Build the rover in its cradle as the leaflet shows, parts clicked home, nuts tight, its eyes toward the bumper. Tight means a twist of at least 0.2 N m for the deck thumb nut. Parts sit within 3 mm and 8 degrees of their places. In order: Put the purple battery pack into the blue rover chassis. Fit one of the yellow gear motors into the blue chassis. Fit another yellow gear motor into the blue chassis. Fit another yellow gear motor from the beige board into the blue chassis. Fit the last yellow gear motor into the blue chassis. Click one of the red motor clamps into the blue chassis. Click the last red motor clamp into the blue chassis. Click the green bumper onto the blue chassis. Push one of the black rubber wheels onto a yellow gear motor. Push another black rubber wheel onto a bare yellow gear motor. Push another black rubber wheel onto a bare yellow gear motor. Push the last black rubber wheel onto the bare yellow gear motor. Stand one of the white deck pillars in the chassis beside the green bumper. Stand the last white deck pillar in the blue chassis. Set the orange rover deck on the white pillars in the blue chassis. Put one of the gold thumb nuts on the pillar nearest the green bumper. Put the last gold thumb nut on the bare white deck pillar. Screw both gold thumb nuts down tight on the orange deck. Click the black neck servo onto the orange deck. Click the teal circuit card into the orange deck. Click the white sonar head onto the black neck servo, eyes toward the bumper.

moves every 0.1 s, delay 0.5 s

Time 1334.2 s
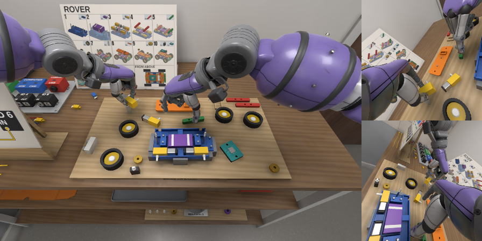C550 R503587326500600500410500544052t515501624i515592625m507544575r490541566e592549288 L460592345500600503447503415005t515468624i516441625m507455563r490457556e398514274 E500550

L480512494500480500500
L481513494500481499500
L485515496500485500500
L490517497500490500500
L496511499
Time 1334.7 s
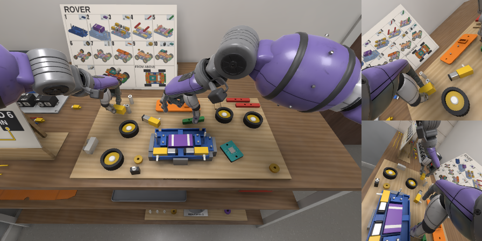C551 R503587326500600500410500544052t515501624i515592625m507544575r490541566e592549288 L449598342499600503482503402005t515468624i516441625m507455563r490457556e392523269 E500550

hold
hold
L500500500
L500501500
L500502500
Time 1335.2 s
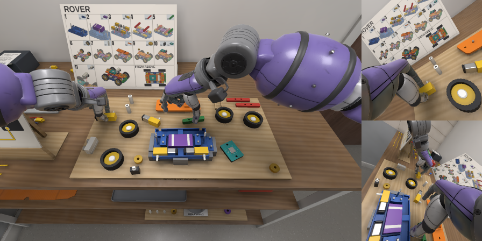C551 R503587326500600500410500544052t515501624i515592625m507544575r490541566e592549288 L442605340499600503508503400005t515468624i516441625m507455563r490457556e391528268 E500550

L500503500
L500503500499501500500
L500503500
L500502500499501500500
hold
hold
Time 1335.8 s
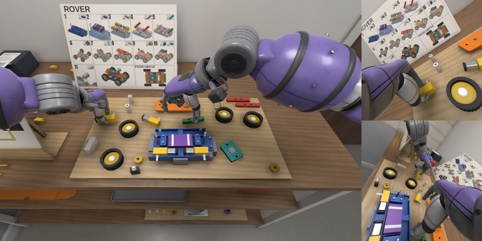C551 R503587326500600500410500544052t515501624i515592625m507544575r490541566e592549288 L441606340499600503508503400005t515468624i516441625m507455563r490457556e391528268 E500550

R500494502495501503500 Lt503480493i504521491
R500488505489503505500 Lt501493498i501507498
R501484508485505507500 Lt500501500i500499500
R500483508484505507500 L500499500t500501500i499499500
R500482507483505507500 Lt500502500i500498500
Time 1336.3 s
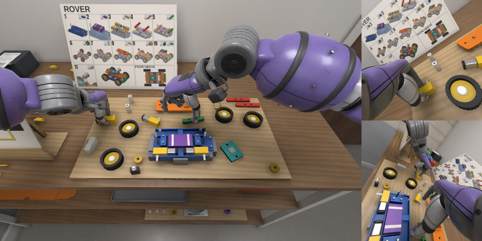C550 R503587326500600500410500544052t515501624i515592625m507544575r490541566e592549288 L441607340499600501507501400005t515468624i516441625m507455563r490457556e392528268 E500550

R500481507483505508500 Lt500502500i500498500
R500482507483505508500 L500498500t500505500i499494500m500500502r500501502
R501482507483505508500 L500497500t500505500i499494499r500501505
R501483506483504507500 L500494500t500502500m500501507r500501506
R500483505483504507500 L500492500i500498500m500501504r500501505
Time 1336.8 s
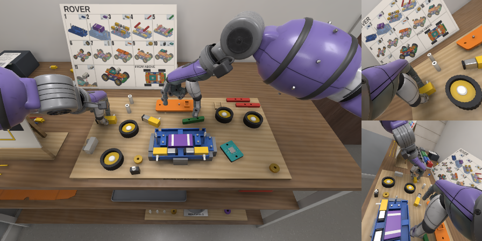C551 R502581328491598482413501549052t515501624i515592625m507544575r490541566e591548289 L441607339499600501507501400009t515471624i516439626m507455563r490457556e392528268 E500550

R500482505484505508500 L500490500499501500500m499501507r500501505e499493498
R501483506484505508500 L501489499t500501500i500499500m499500505r500501504e499492498
R501483506483505507500 L501489499m500500505r500501503e499493498
R500485505482505507500 L500493499499500499500m500500502e499495499
R500482505483505508500e496500503 L500496500m500500502r500500501e499497499
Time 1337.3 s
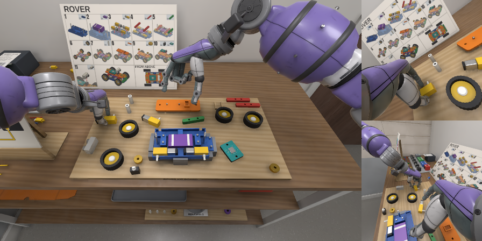C551 R502570331474584452417506555052t515501624i515592625m507544575r490541566e586548292 L441605340499600501507501400016t515475624i515432625m507456567r490458561e391527268 E500550

R500484505483505508500 L500498500
R501482505484505507500
R500485504483505507500
R500483504483505508500
R500484504483505508500
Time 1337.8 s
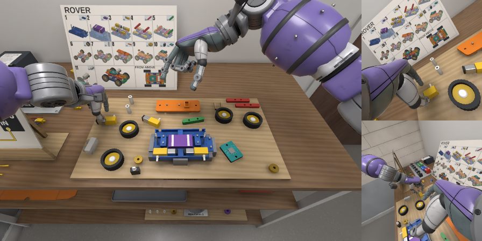C550 R502561333460564434421512560052t515501624i515592625m507544575r490541566e583548293 L442601339500600500506500400017t515476624i515431625m506457573r490460565e391525267 E500550

R500484504483505508500
R500484504483505507500
R500484504483505507500
R500485504483505508500
R500488504483505508500
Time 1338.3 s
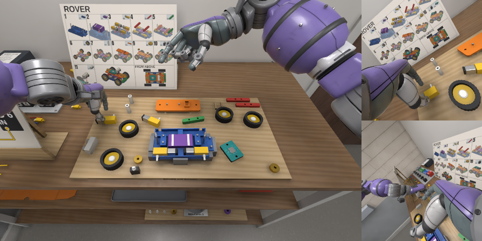C551 R501550335446532422424521562052t515501624i515592625m507544575r490541566e580549294 L442600339500600500506500400017t515476624i515431625m506457574r490460566e391524267 E500550

R499492505484504507500
R499499507486504506500e500507498
R498504508489503505500
R499505505494502503500
hold
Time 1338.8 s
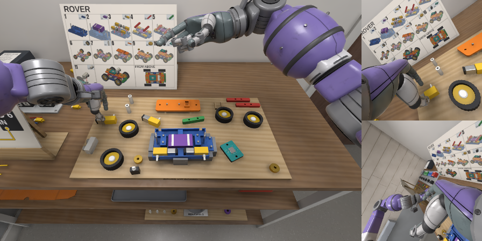C550 R501541337437500423426530560052t515501624i515592625m507544575r490541566e580552293 L442600339500600500506500400017t515476624i515431625m506457574r490460566e391524267 E500550

R500500500
hold
R500500500500500500500 L500501500
L500508500
L500514500t500498500i500502500
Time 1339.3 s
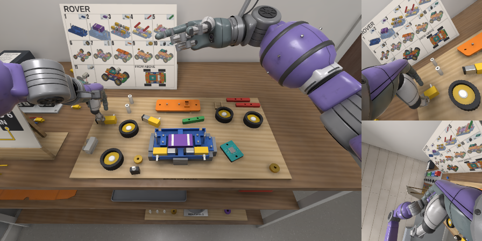C551 R500540340434480428427535558052t515501624i515592625m507544575r490541566e579555292 L442600339500600500506500400017t515476624i515431625m506457574r490460566e391524267 E500550

L500517500t500496500i500504500
L500515500
L499509500t500497500i500504500
L500503500t500497500i500504500
Li500504500
Lt499497500i500504500
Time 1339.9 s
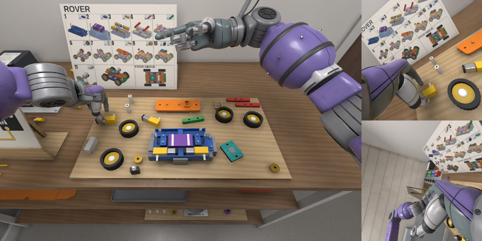C550 R500540340433480428427535558052t515501624i515592625m507544575r490541566e579555292 L442604339500600500506500400016t515475624i515431625m506457574r490460566e391526268 E500550

Lt499497500i500504500
Lt500497500i500503500
R497500500 L500499500t501495499i501506498m500500499
R485502502 L501490499500503502500t502485495i503516494m500500497r500500497
R473503504 L503481499500507504500t503475490i505525489
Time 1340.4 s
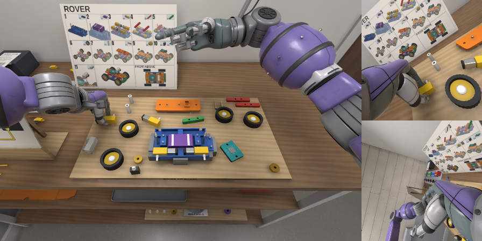C550 R500540340433480428427535558052t515501624i515592625m507544575r490541566e579555292 L442607339500600500506500400009t515470624i515437625m506457574r490460566e392528268 E500550

R470505501 L505479499500511506500t503474489i505525488m500500497r500500497e500486499
R474506497 L508483498499515507500t503474489i505526488m500500497r500500497e501486501
R485505497e495503500 L509485497499518508500t503474490m500500497e502487501
L509486497499519508500m500500497r500500497e501493500
R500500500 L509485497499518508500m500500497r500499497e499498499
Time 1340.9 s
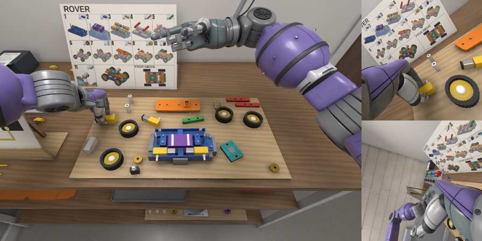C551 R496540340434480428427535558052t515501624i515592625m507544575r490541566e578555293 L442604339498600500503500400005t515468624i516440625m506457573r490460565e391527268 E500550

L508485497499518508500e501496500
L508486497500518509500m500500497r500499497e502492501
L508486497501518509500e503488501
L508486496502517509500m500500497r500499498
L508484496503517508500
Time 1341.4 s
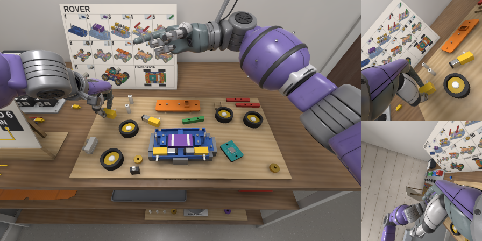C551 R487542340434480428427535558052t515501624i515592625m507544575r490541566e572556294 L446595338484599502471497404005t515468624i516440625m506456568r490459560e392521268 E500550

L507485496504517508500
L506486497505517508500m500499499r500499499
L506485497506517509500
L506485496506517508500e497500495
L505485496506517508500e496501494
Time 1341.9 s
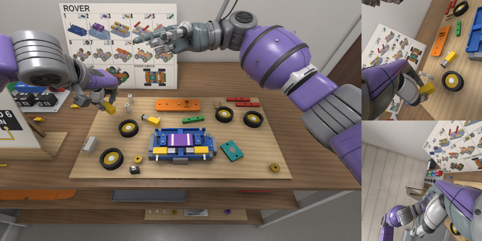C551 R488542340433480428427535558052t515501624i515592625m507544575r490541566e572556294 L449587336470595512443493418005t515468624i516440625m507456564r490458556e393516267 E500550

L504486496506516508500e496501494
L505486497506517508500e497497494
L505486496506517508500
L505485497506517508500
L505485496506517509500e496501494
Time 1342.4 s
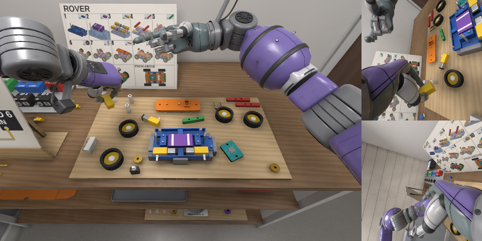C551 R488542340433480428427535558052t515501624i515592625m507544575r490541566e572556294 L452580335463588530424490436005t515468624i516440625m507455563r490457555e392515265 E500550

L505486497506517508500e496503494
L504487496506517508500
L504486497506516508500
L504486497505515508500
L503491498504510505500
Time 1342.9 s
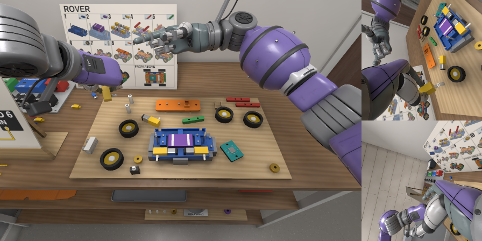C550 R488542340434480428427535558052t515501624i515592625m507544575r490541566e572556294 L455572334463578551410484460005t515468624i516440625m507455563r490457555e390514262 E500550

L501497499
hold
hold
L502494499502507504500
L503489498505514507500e496504495
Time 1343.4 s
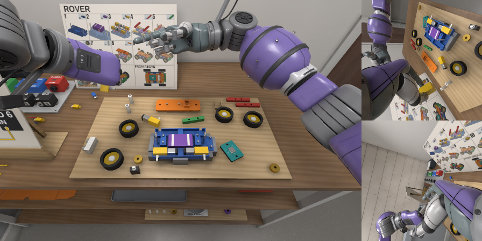C550 R488542340433480428427535558052t515501624i515592625m507544575r490541566e572556294 L457564333470566569405472485005t515468624i516440625m507455563r490457555e388513258 E500550

L504486497506517508500e494509494
L503486496506517508500e496505494
L503485497506517508500
L504485498506517508500
L504486498506517508500
